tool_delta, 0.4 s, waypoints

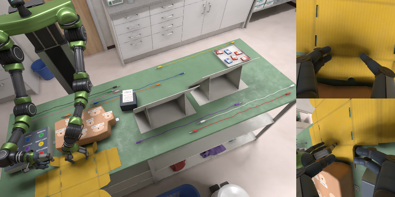R -679 1003 290, 60 80 -4, -78 57 -26, 41, tips 0 -31 130, 12 31 131, -12 24 130. L -534 1057 325, 15 95 -29, -94 4 -35, 71, tips 0 45 145, 12 -44 146, -12 -42 146. Base. Camera 1078, -8 81 59, 100 9 0

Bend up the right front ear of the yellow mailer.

R495509516500499499484t500509500i500492500m500491501 L495502510501499500508t500508501i500500501m500502502 B500500500
